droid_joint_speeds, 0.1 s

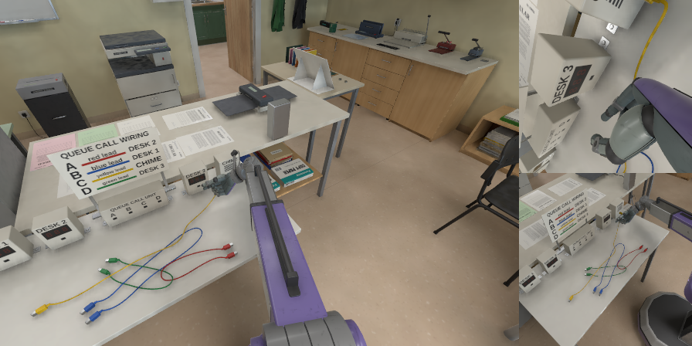R joints 27 79 166 54 -76 56, 734 -128 114, 32 94 -7, 38 -19 -91, 9, tips 15 28 122, 15 67 123, 6 36 87, -8 31 78, -18 32 70. Torso joints 681. Base. Camera 23 120 828, 60 -45 -66, -60 -80 0

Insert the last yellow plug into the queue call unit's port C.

[-0.34, 0.01, -0.102, -0.09, 0.27, -0.25, 0.90, 0.000, 0.000, 0.000, 0.000, 0.000, 0.000, 0.000, 0.000, 0.000, 0.000, 0.000, 0.000, 0.000, 0.000, 0.000, 0.000, 0.000, 0.000, 0.00]
